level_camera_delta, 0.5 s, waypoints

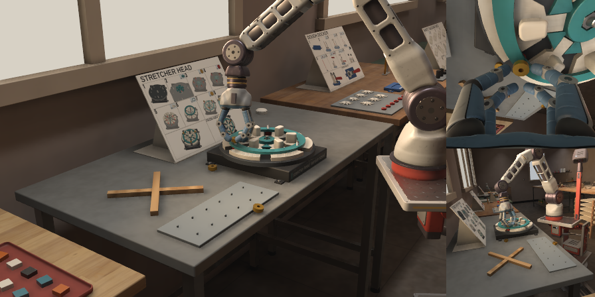R 25 487 1444, -6 97 -24, 98 1 -20, 32, tips 18 -23 146, 18 25 146, -18 12 143, -18 -12 143. Base. Camera 584, -1 34 94, 100 2 0

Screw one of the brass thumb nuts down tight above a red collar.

R505491500500471499501t500498500i500499500m500511503r500488503 B500500500
